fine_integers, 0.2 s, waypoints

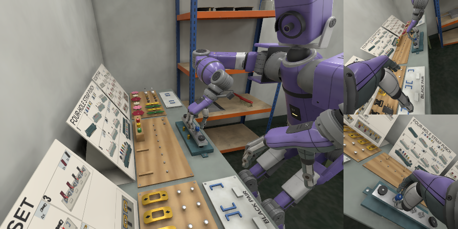R 456 -72 80, 0 0 -100, 100 2 0, 25, tips 15 27 125, 24 67 126, 6 67 126, -10 42 60. L 411 315 186, 0 -1 -100, -59 81 -1, 96, tips 15 12 123, 21 -106 124, 4 -106 125, -13 -107 122. Base. Camera 696 554 478, -18 -88 -45, -98 21 -3
45597,-7167,8008,-22041,-22378,46,2465,1484,2703,12468,2421,6659,12576,615,6678,12588,-1020,4182,6029,41130,31479,18564,-9737,29856,-112,9600,1501,1201,12308,2111,-10568,12423,400,-10623,12529,-1255,-10690,12154,0,0,0

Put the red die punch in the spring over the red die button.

45597,-7167,8408,-22041,-22377,47,2378,1525,2743,12468,2420,6697,12576,613,6715,12588,-1053,4079,6462,41149,31448,18469,-9737,29856,-111,9600,1500,1200,12308,2112,-10567,12423,400,-10621,12530,-1256,-10690,12154,-12,19,-3
